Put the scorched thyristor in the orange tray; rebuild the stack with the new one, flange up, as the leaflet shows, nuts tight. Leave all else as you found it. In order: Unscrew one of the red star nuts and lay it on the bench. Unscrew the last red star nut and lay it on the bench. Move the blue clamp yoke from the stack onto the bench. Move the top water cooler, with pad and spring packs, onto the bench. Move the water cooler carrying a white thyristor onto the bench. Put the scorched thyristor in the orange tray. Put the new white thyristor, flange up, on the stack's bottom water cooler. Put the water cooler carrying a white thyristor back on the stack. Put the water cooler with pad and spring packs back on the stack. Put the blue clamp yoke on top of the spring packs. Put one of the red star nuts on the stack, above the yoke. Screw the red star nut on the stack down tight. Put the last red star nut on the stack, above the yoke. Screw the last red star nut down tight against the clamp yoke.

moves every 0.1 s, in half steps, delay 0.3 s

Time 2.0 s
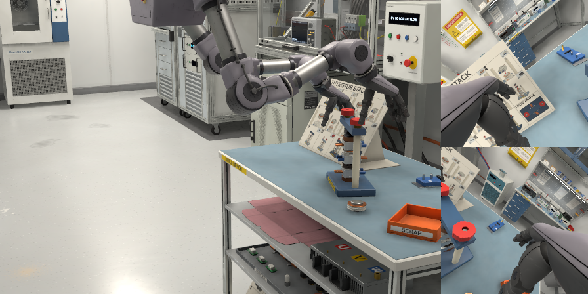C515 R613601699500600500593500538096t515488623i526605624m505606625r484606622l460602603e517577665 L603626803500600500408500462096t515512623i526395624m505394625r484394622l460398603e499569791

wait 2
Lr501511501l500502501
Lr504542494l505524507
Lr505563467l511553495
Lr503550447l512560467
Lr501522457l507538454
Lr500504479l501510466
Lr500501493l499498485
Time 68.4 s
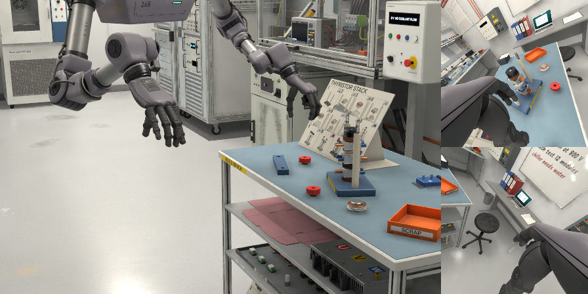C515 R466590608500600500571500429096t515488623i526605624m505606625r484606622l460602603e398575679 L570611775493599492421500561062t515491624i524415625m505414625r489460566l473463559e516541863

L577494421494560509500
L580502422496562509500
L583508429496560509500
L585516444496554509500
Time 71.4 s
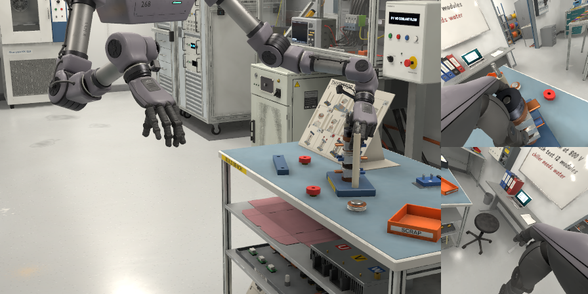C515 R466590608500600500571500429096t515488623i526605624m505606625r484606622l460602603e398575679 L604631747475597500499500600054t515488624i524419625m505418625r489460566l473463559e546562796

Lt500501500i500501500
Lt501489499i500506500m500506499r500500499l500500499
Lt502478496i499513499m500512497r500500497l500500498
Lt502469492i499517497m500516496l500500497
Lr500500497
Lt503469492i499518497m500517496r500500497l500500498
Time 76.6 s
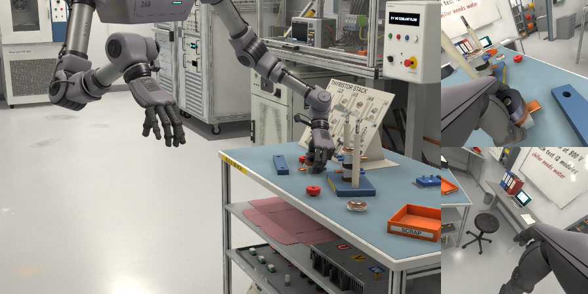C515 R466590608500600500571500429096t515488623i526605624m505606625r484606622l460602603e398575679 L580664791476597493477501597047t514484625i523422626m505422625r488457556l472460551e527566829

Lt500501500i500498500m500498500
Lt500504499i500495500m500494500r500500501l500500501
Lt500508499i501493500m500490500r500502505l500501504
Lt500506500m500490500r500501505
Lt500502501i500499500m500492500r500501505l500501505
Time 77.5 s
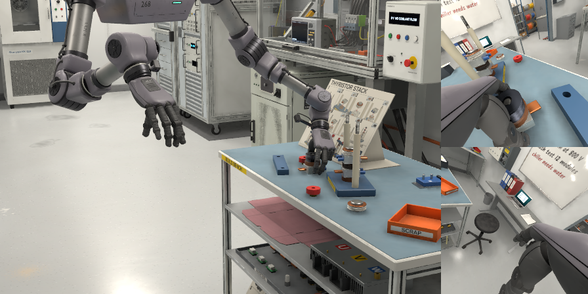C515 R466590608500600500571500429096t515488623i526605624m505606625r484606622l460602603e398575679 L580664791476597494477501597066t515493625i524415626m505409625r489459563l473461557e528566829

L513460505m500504500
L517436506t500502500i500497500m500503500
L515428498501500496500t500505500i500495500m500499500
L509432482503502488500t500504500m500498500
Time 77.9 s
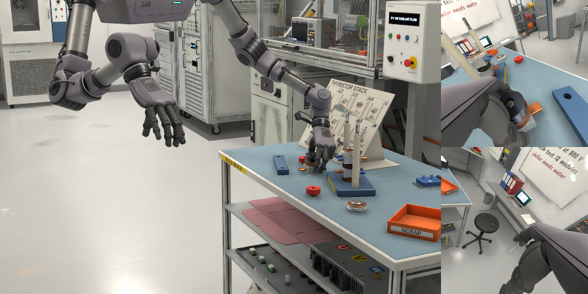C515 R466590608500600500571500429096t515488623i526605624m505606625r484606622l460602603e398575679 L581661791476597494477500597065t515492624i524415626m505409625r489460566l473462559e527565831

L494446453505506474500m500499500
L482456425508512461500
L479462406509514451500
L488462396507514442500
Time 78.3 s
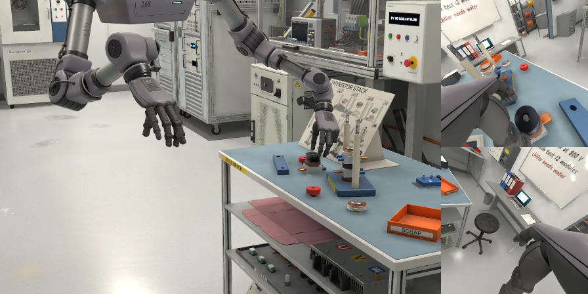C515 R467590608500600500571500429096t515488623i526605624m505606625r484606622l460602603e398575679 L583645787486599498479499598071t515496624i524410626m505409625r489460566l473462559e525557845

L504464398506514439500
L518464399506514439500
L528468408504512443500
L533472420503512447500
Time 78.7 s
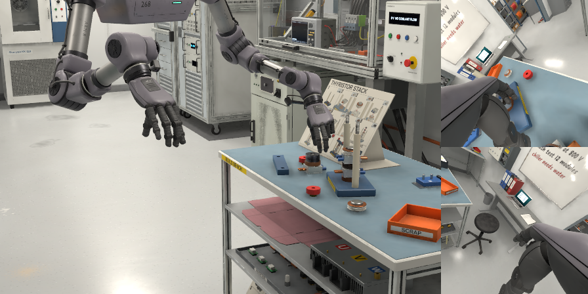C515 R466590608500600500571500429096t515488623i526605624m505606625r484606622l460602603e398575679 L582637767525597503489500599071t515496624i524410626m505410625r489460566l473462559e510568839

L530480440503510457500
L521488458501506471500
L512494478500504484500
L504498491
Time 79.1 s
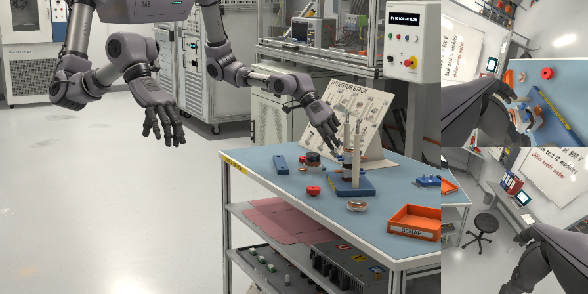C515 R466590608500600500571500429096t515488623i526605624m505606625r484606622l460602603e398575679 L589631751556583502496500600071t515496624i524410626m505410625r489460566l473462559e501577825

hold
hold
hold
L508510502
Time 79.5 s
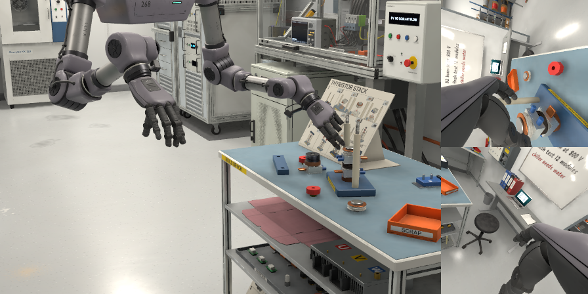C515 R466590608500600500571500429096t515488623i526605624m505606625r484606622l460602603e398575679 L592629747565576500499500600071t515496624i524410626m505410625r489460566l473462559e498580818

L516520502
L527530501
L532536498500498500500
L535540499
L533538500
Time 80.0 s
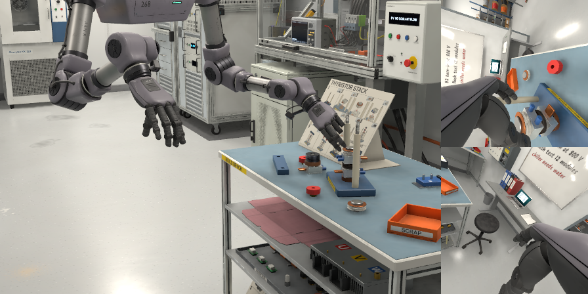C515 R466590608500600500571500429096t515488623i526605624m505606625r484606622l460602603e398575679 L594632747564576500499500600071t515496624i524410626m505410625r489460566l473462559e501580816

L526530503
L518524501
L510514501
hold
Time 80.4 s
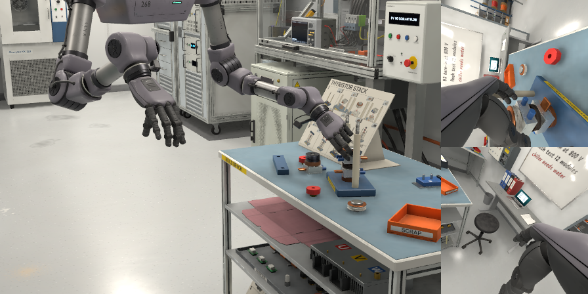C515 R466590608500600500571500429096t515488623i526605624m505606625r484606622l460602603e398575679 L601640747564576501498500600071t515496624i524410626m505410625r489460566l473462559e507580811

hold
Lt500498500i500501500m500502500
Lt500495500i500504500m500505500
Lm500505500
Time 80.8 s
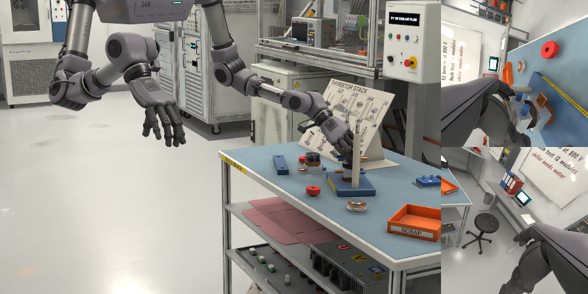C515 R466590608500600500571500429096t515488623i526605624m505606625r484606622l460602603e398575679 L603642747564576501498500600071t515496624i524410626m505410625r489460566l473462559e508580810

Lt500496500i500504500m500505500
Lt500496500i500504500m500505500
Lt500496500i500504500m500505500
Lt500496500i500504500m500505500
Lt500496500i500505500m500505500
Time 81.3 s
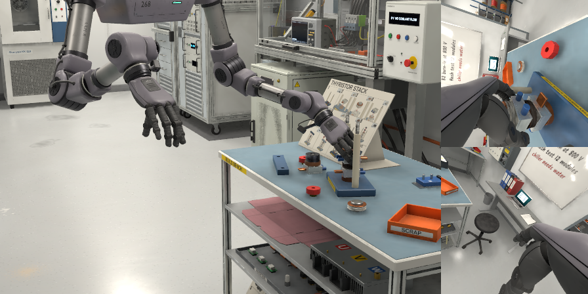C515 R466590608500600500571500429096t515488623i526605624m505606625r484606622l460602603e398575679 L603642747564576501498500600061t515491624i524415626m505416625r489460566l473462559e508580810

Lt500496500i500505500m500502500
Lt500496500i500505500m500499500
Lt500501500i500501500m500501500
Lt500490499i500505499m500507499r500500499l500500499
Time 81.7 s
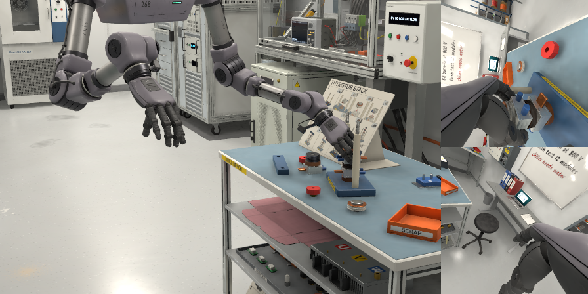C515 R466590608500600500571500429096t515488623i526605624m505606625r484606622l460602603e398575679 L603642747564576501498500600051t515487624i523420626m505421626r489460566l473462559e508580810

Lt501479496i499511498m500512497r500500497l500500497
Lt502471493i499515497m500514496
Lr500500497
Lt503471493i499516497m500516496r500500497l500500498
Ll500500498
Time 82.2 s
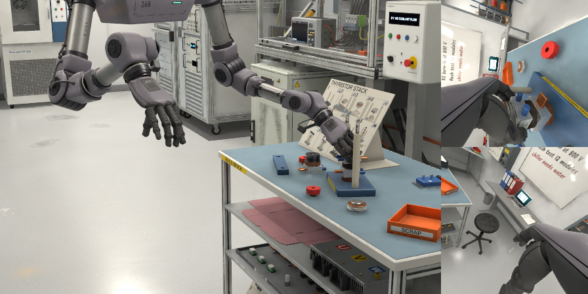C515 R466590608500600500571500429096t515488623i526605624m505606625r484606622l460602603e398575679 L603643747564576501498500600047t515484624i523422625m505422625r489460563l473462557e508580810

Lr500500497l500500498
Ll500499498
L500498500r500499497l500499498
L498488499
L496476499r500499498l500499498
L486470498
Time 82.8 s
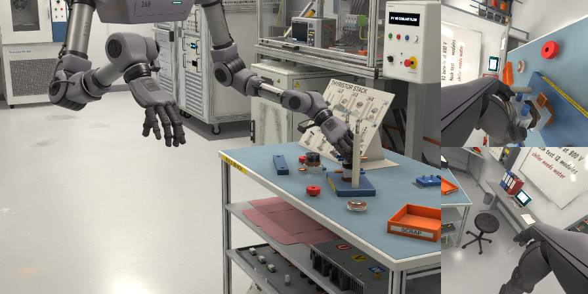C515 R466590608500600500571500429096t515488623i526605624m505606625r484606622l460602603e398575679 L603642747564576501498500600046t515484624i523422625m505422625r488459558l473462553e508580810

L469470498
L444482500m500515496r500498499l500499499
L426492499500502500500
L410504503500508500500
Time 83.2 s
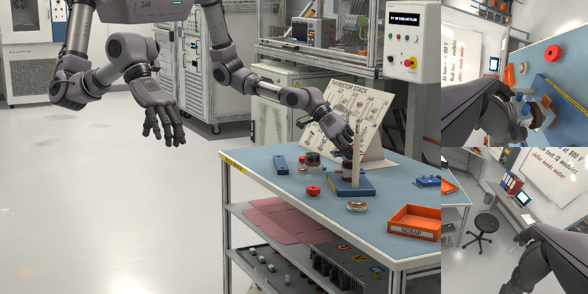C515 R466590608500600500571500429096t515488623i526605624m505606625r484606622l460602603e398575679 L600637747564577501498500600046t516484624i523423625m505423625r488459556l472461552e504580813

L407512509500518500500
L419530524500538500500
L437546535500556500500
L453554544500564500500
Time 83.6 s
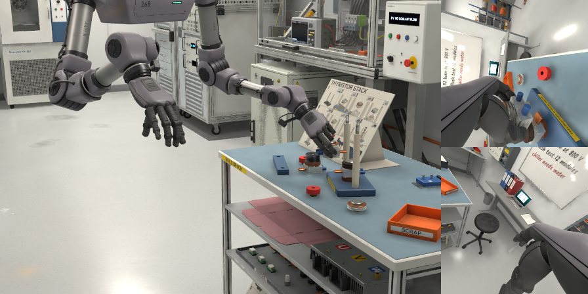C515 R466590608500600500571500429096t515488623i526605624m505606625r484606622l460602603e398575679 L581638748564577497505500600046t516484624i523423625m505423625r488457556l472460551e490580819

L462560544499568502500
L471562538499562502500
L477564533499554502500
L484558521499536502500
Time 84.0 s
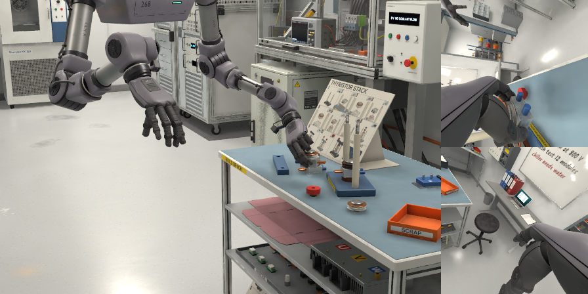C515 R466590608500600500571500429096t515488623i526605624m505606625r484606622l460602603e398575679 L570648754559576474541499591046t516484624i523423625m505423625r488457556l472460551e494576831

L496544509498516501500t501471493
L501528502499506502500
L501514502
L502504501
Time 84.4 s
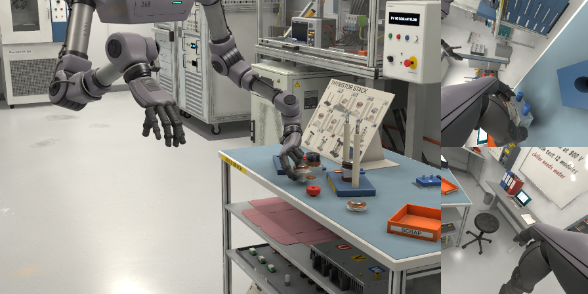C515 R466590608500600500571500429096t515488623i526605624m505606625r484606622l460602603e398575679 L565662759548576456568500573046t516484624i523423625m505423625r488457556l472460551e506574830

hold
hold
L500498500500500500500
hold
hold
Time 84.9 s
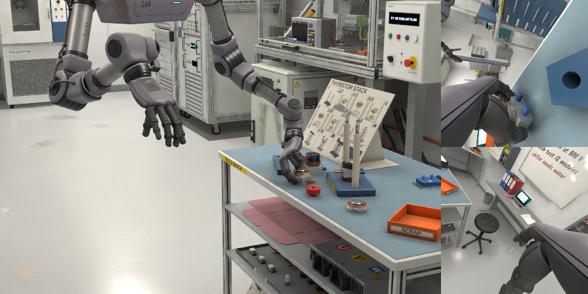C515 R466590608500600500571500429096t515488623i526605624m505606625r484606622l460602603e398575679 L565664759546576455569501572046t516484624i523423625m505423625r488457556l472460551e507574828

hold
L500500500t500480496i499510499m500510498
Lt500495500i500502500m500502500
Lt500501500i500499500m500499500
hold
Lt500500499i500499500m500499500
Li500499500m500499500
Lt500502500i500496500m500496500
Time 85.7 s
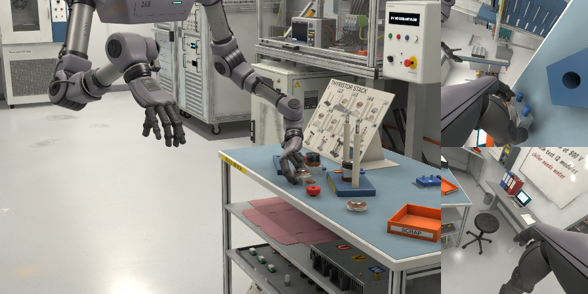C515 R466590608500600500571500429096t515488623i526605624m505606625r484606622l460602603e398575679 L565663759546576455569501572049t516486625i523423625m505422626r488457556l472460551e507574828

Lt500507500i501491500m500493500r500502504l500501503
Li501489500r500503506l500501504
Lt500503500i501491500m500497500r500503507l500501504
Li501494500r500501506l500501505
Lr500500504
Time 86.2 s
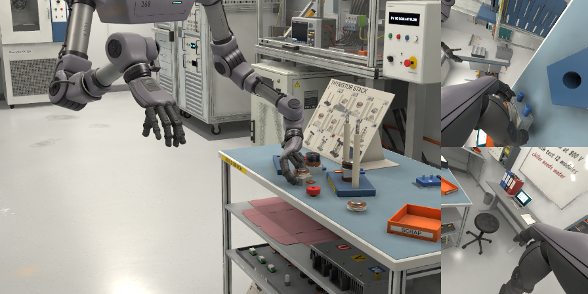C515 R466590608500600500571500429096t515488623i526605624m505606625r484606622l460602603e398575679 L565663759546576455569501572060t516491624i524416625m505416626r488458558l472460552e507574829

L499498502t499502500i500495500m500497500l500501503
L494492509t499504500i501494499m500495499r500500501l500501502
L485480517i500498500m500496500r500500501
L474460528i500503500
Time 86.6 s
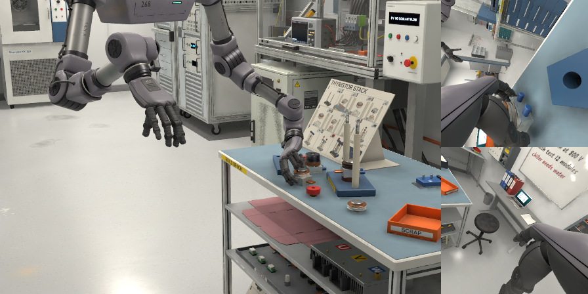C515 R466590608500600500571500429096t515488623i526605624m505606625r484606622l460602603e398575679 L565663759546576455569501572066t516493624i524409625m505415626r489460565l473462558e507574829

L469446531502496501500t500499500i500505501m500501500
L476450523503484503500t500497500i500502500
L490460506504470507500t500492500i500503500m500503499r500500499l500500499
L507472487507452512500t501500500m500501500r500501500l500499500
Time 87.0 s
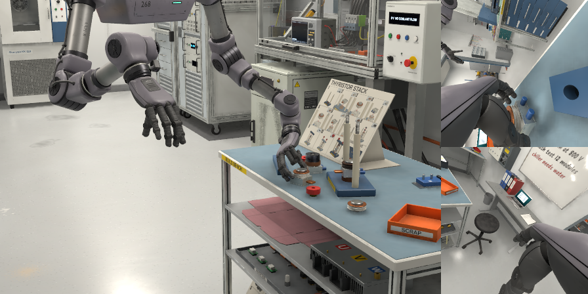C515 R466590608500600500571500429096t515488623i526605624m505606625r484606622l460602603e398575679 L561657763546577456569500572073t515496624i525407625m505410626r489460566l473463559e503569840

L518478478509438515500t500502500m500499500l500500501
L524482471508432517500i500501500r500500501l500500501
L528482470506428518500m500499500
L532484471503428519500
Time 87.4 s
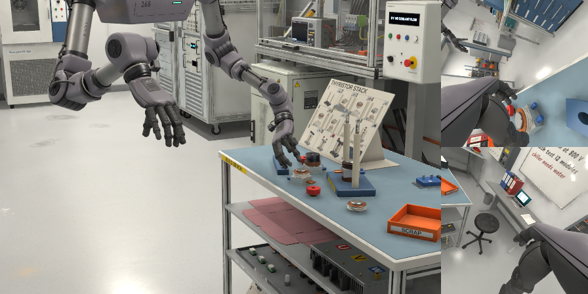C515 R466590608500600500571500429096t515488623i526605624m505606625r484606622l460602603e398575679 L560650764550582473547500588066t515492624i524410625m505412625r489460566l473462559e494569842

L532484471501426519500
L532484473499426518500
L532484473495426519500
L534486474493426519500
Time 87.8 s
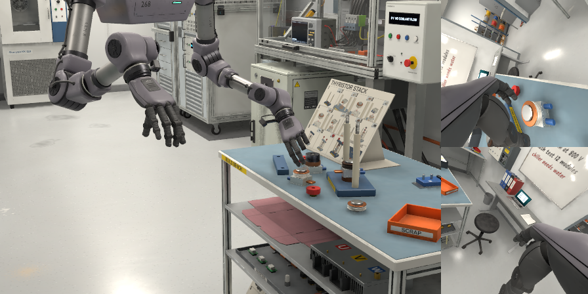C515 R466590608500600500571500429096t515488623i526605624m505606625r484606622l460602603e398575679 L566646760544590501497500600069t515495624i524411625m505411625r489460566l473462560e485577828

L535486476491426518500
L533486476488428515500
L532486479486428513500
L530486479484428512500
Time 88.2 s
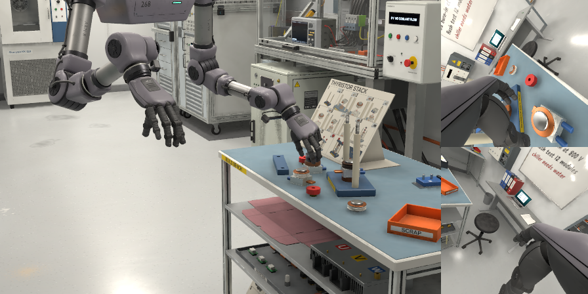C515 R466590608500600500571500429096t515488623i526605624m505606625r484606622l460602603e398575679 L572643755524596516446500584069t515495624i524411625m505411625r489460566l473462560e485582813

L532486479483428510500
L532488481481430508500
L538488483482436506500
L551490486485448502500
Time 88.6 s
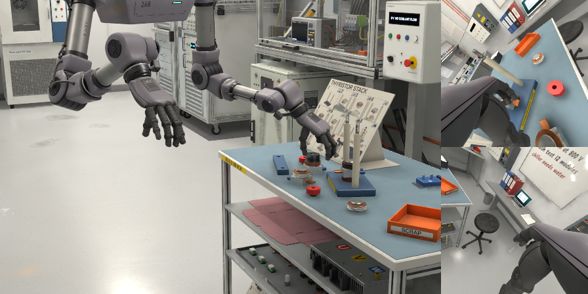C515 R466590608500600500571500429096t515488623i526605624m505606625r484606622l460602603e398575679 L578640751508599513414500550069t515495624i524411625m505411625r489460566l473462560e488583805

L568492491492464500500
L582496497496482499500
L583498499
L562498502
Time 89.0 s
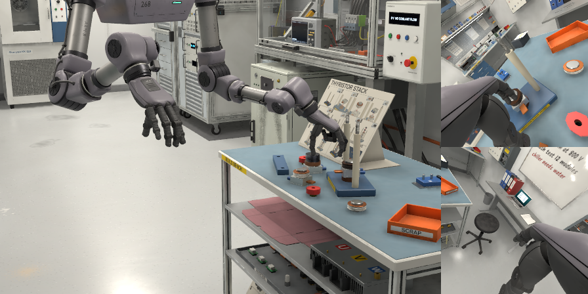C515 R466590608500600500571500429096t515488623i526605624m505606625r484606622l460602603e398575679 L588638747500600501400500503069t515495624i524411625m505411625r489460566l473462560e499583794

L537500501500500500500
L516500500
hold
hold
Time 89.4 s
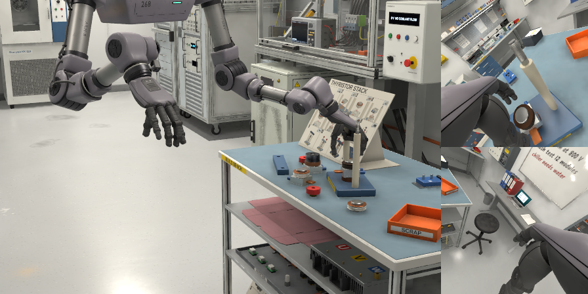C515 R466590608500600500571500429096t515488623i526605624m505606625r484606622l460602603e398575679 L603638747500600500400500498069t515495624i524411625m505411625r489460566l473462560e511581791

hold
hold
L498512499
L498524499
L498538499
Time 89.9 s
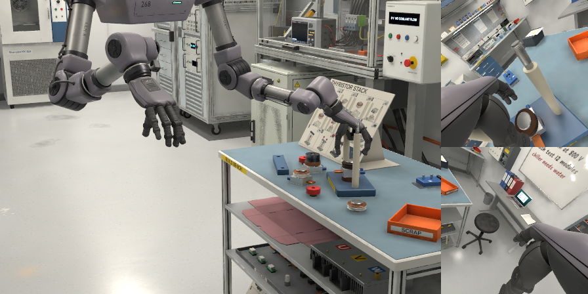C515 R466590608500600500571500429096t515488623i526605624m505606625r484606622l460602603e398575679 L604638747500600500400500498069t515495624i524411625m505411625r489460566l473462560e511581791

L500544500
L499540502
L500528500
L500514500
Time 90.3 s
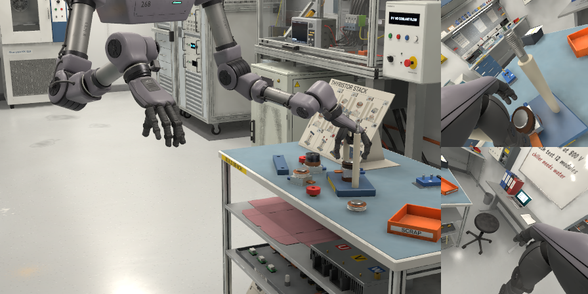C515 R466590608500600500571500429096t515488623i526605624m505606625r484606622l460602603e398575679 L604644747500600500400500498069t515495624i524411625m505411625r489460566l473462560e512580789

hold
hold
Lt500498500i500502500m500502500
Lt500495500i499506500m500505500
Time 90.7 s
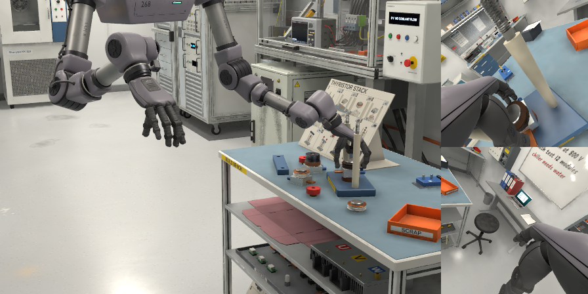C515 R466590608500600500571500429096t515488623i526605624m505606625r484606622l460602603e398575679 L604649747500600500400500498069t515495624i524411625m505411625r489460566l473462560e512580788

Lt500495500
Lt500495500i499505500m500505500
Lt500495500i500505500m500505500
Li500505500m500505500
Lt500496500i500505500m500505500
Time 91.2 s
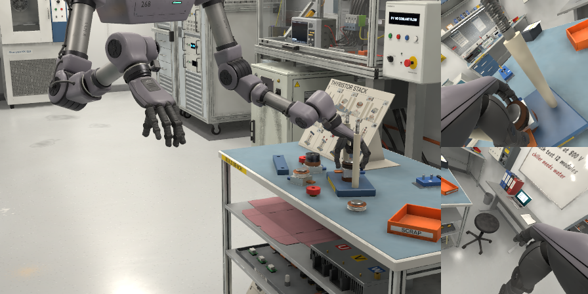C515 R466590608500600500571500429096t515488623i526605624m505606625r484606622l460602603e398575679 L604649747500600500400500498059t515490624i524416625m505415625r489460566l473462560e512580789

Lt500501500i500505500m500505500
Li500500501m500505500
Lt500496500i500501500m500501500r500500499l500500499
Lt501487499i500505499m500504499r500500497l500500498
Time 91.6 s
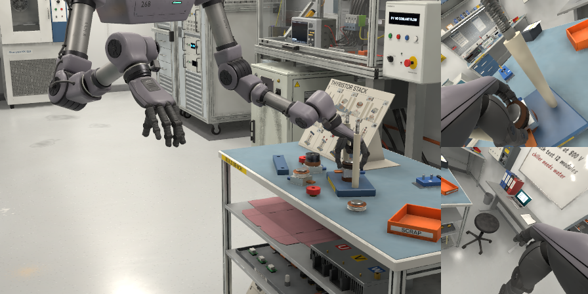C515 R466590608500600500571500429096t515488623i526605624m505606625r484606622l460602603e398575679 L604649747500600500400500498050t515487624i523422625m505422625r489460566l473462560e512580789

Lt501480497i499509498m500508498l500500497
Lt501480496i499510498m500510497r500500497
Lt501479496i499511498m500511497r500500497l500500498
Li499512498m500512497r500500497l500500498
Lr500500497l500500498
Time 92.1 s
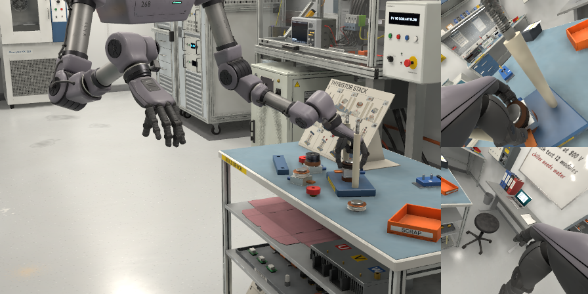C515 R466590608500600500571500429096t515488623i526605624m505606625r484606622l460602603e398575679 L604649747500600500400500498047t515485624i523423625m505423625r489460564l473462558e512580789

Lr500500497l500500498
L500498500
L500488500r500499497l500499498
L498478499
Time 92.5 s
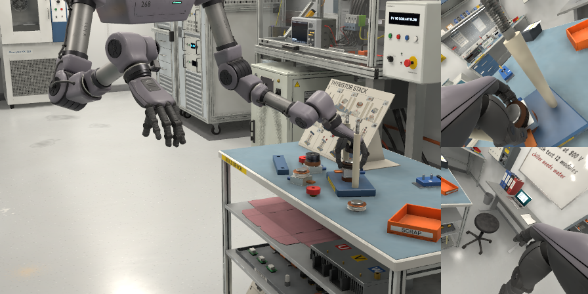C515 R466590608500600500571500429096t515488623i526605624m505606625r484606622l460602603e398575679 L604649747500600500400500498047t515485624i523423625m505423625r489460560l473462555e512580788

L487472501
L471474501i499511499r500499499l500499498
L449482499
L428492498
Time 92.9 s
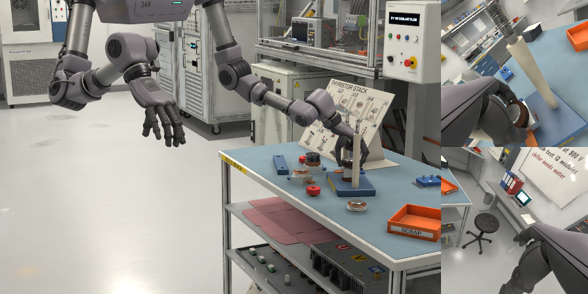C515 R466590608500600500571500429096t515488623i526605624m505606625r484606622l460602603e398575679 L603646747500600500400500498047t515485624i523423625m505423625r488459557l473461553e511581790

L413498502
L409498509
L416498519
L430498529
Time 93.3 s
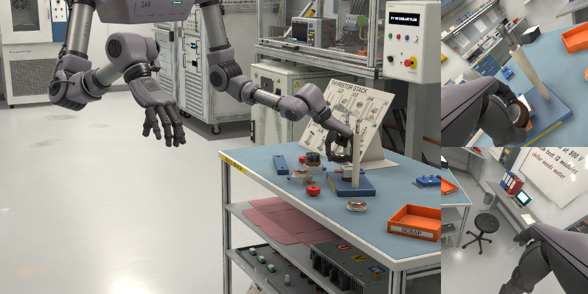C515 R466590608500600500571500429096t515488623i526605624m505606625r484606622l460602603e398575679 L591643747500600500400500498047t515485624i523423626m505423625r488458556l472461551e498583794

L453498529
L474498522
L489500510
hold
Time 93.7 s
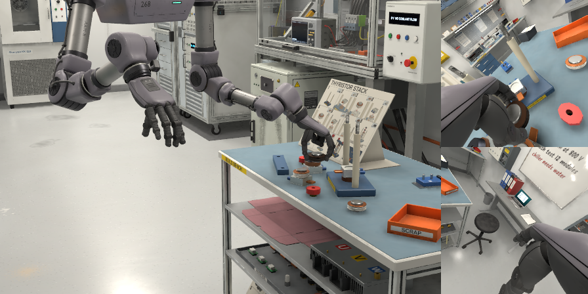C515 R466590608500600500571500429096t515488623i526605624m505606625r484606622l460602603e398575679 L574643751500600500400500498047t515485624i523423626m505423625r488458556l472461551e483583800

hold
hold
L500498500
B507499494
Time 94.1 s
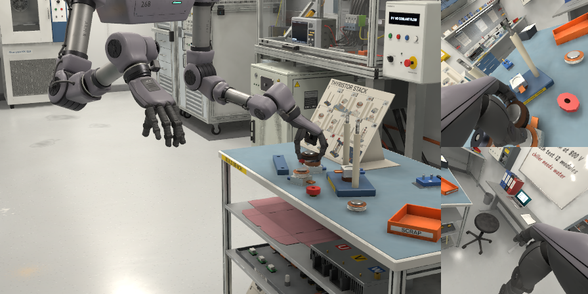C515 R466590608500600500571500429096t515488623i526605624m505606625r484606622l460602603e398575679 L572643753500600500400500498047t514485624i523423626m505423625r488458556l472461551e482583801

B518497483
B532495470
Lt503479496i499511498m500511497r500499500l500499500 B543493460
B552491452
B559489445
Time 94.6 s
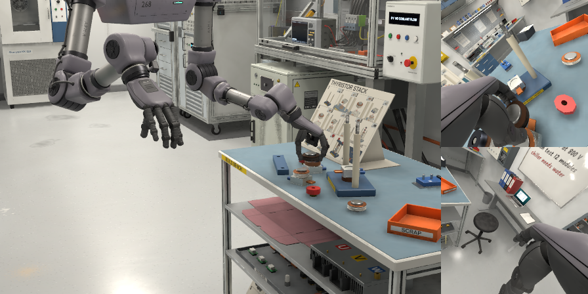C515 R464590604500600500568500427096t515488623i526605624m505606625r484606622l460602603e398575675 L574643746500600500400500502047t514485624i523423626m505423625r488458556l472461551e488583794

B563489442
B562489443
B560489443
B553490450
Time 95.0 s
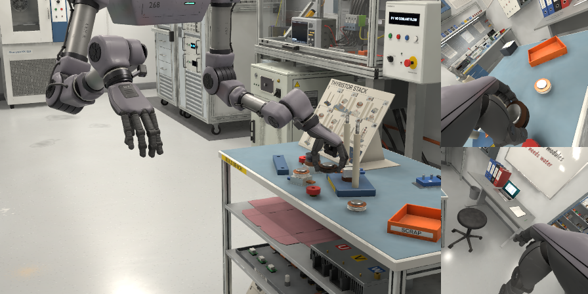C515 R454590582500600500557500418096t515488623i526605624m505606625r484606622l460602603e399575662 L583643706500600500401500516047t515485624i523423626m505423625r488457556l472460551e506583765

B545492458
B534494468
B523496478
B510498490
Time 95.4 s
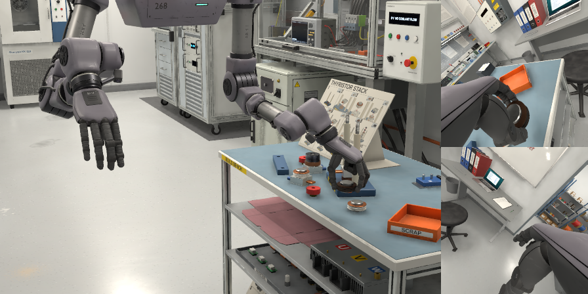C515 R440590564500600500544500410096t515488623i526605624m505606625r484606622l460602603e397575653 L586643667500600500405500531047t515485624i523423626m505423625r488457556l472460551e517583741

hold
hold
hold
hold
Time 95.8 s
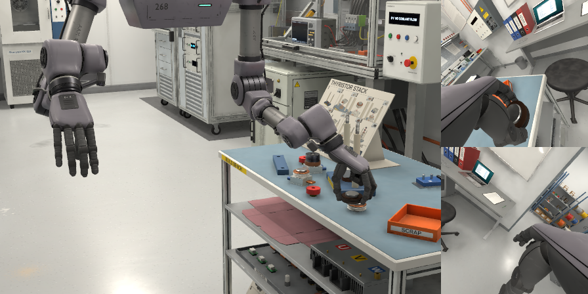C515 R432589555500600500538500408096t515488623i526605624m505606625r484606622l460602603e396575647 L585643648500600500407500537047t515485624i523423626m505423625r488457556l472460551e521583727

hold
hold
L514500502500494500500
L531502504500488500500
